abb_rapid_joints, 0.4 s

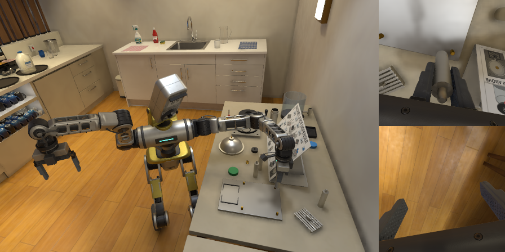R joints 142 -13 97 79 41 104 105, 345 -429 340, 0 0 -100, -10 100 0, 110. L joints 114 76 -102 84 -86 102 -108, 414 492 118, 0 0 -100, -90 43 0, 23. Torso joints 241. Base. Camera 1079 -10 941, -83 12 -55, 19 98 -8
T_ROB_R: MoveAbsJ [141.7,-12.8,97.1,78.9,40.9,103.9,105.3], vmax, fine, tool0;
T_ROB_R: g_MoveTo 110.0;
T_ROB_L: MoveAbsJ [114.0,76.5,-102.2,83.9,-85.8,101.8,-108.4], vmax, fine, tool0;
T_ROB_L: g_MoveTo 23.0;
Set_torso [241.3];
Set_base [0.0,0.0,0.0];

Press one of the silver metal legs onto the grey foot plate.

T_ROB_L: MoveAbsJ [113.8,79.6,-102.0,86.8,-86.5,101.7,-108.5], vmax, fine, tool0;
T_ROB_L: g_MoveTo 0.0;
